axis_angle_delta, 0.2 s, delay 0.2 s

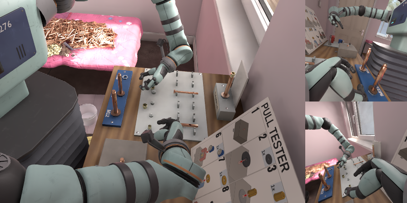R 437 95 176, -78 27 -57, 33 95 0, 21, tips 13 16 104, 13 62 106, 5 37 62. L 267 335 64, -77 -42 -48, -47 88 -2, 21, tips 13 -16 90, 14 -62 91, 5 -37 62. Base. Camera 576 -256 668, -27 64 -72, 90 43 4

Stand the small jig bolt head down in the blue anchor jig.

right position: 0.0 0.0 0.0; gripper: 2.1; thumb: 0.0 0.1 0.0; index: 0.0 0.0 0.0; middle: 0.0 0.0 0.0
left position: 9.8 5.1 -1.4; rotation: 0.43 -0.89 -0.14 27.0; gripper: 2.1; thumb: 0.1 0.0 0.1; index: 0.0 0.0 0.0; middle: 0.0 0.0 0.0
base: 0.0 0.0 0.0
